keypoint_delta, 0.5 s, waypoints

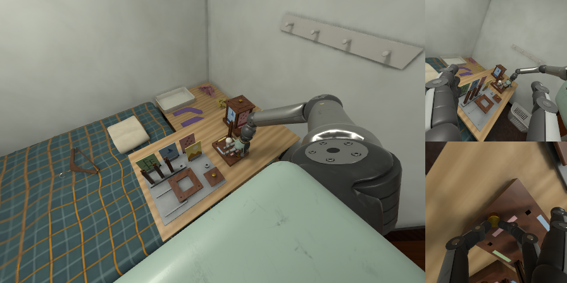R 172 804 504, -9 100 1, -99 -9 9, 11, tips 0 -18 144, 23 95 135, 0 11 146, -23 97 134. L -443 288 8, 41 9 91, 86 -38 -35, 126, tips 0 76 145, 23 -74 147, 0 -74 147, -23 -74 147. Base. Head -35 53. Camera 868, 0 80 60, 100 0 0

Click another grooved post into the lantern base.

R489479496539503501464497497t500483501i500507494m500521500r500506494 L501500500499500500499500500 B500500500 E501500
